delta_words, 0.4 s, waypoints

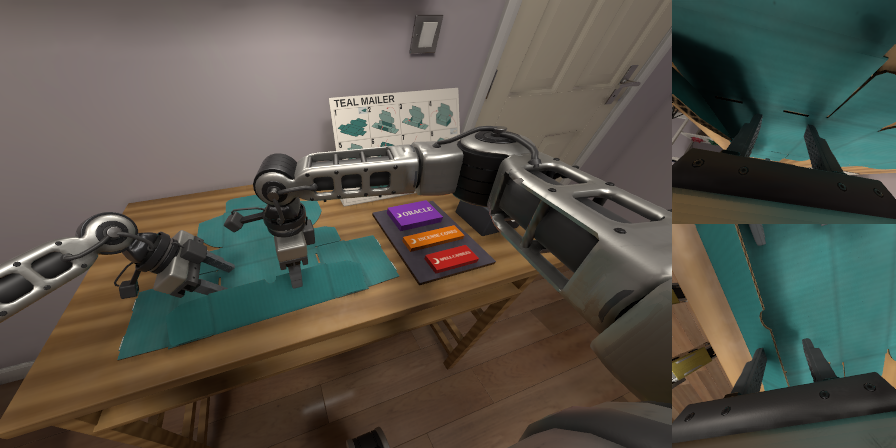R -85 389 301, -1 100 -1, -29 1 96, 51. L -229 416 297, 56 81 18, -30 0 95, 59. Base. Head -17 41. Camera 435, 0 66 75, 100 0 0

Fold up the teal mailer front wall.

R right 14 up 17 near 44 tipaway 4 tipleft 1 close 15 L down 10 near 3 tipnear 1 cw 1 tipleft 1 open 1 B500500500 E501500
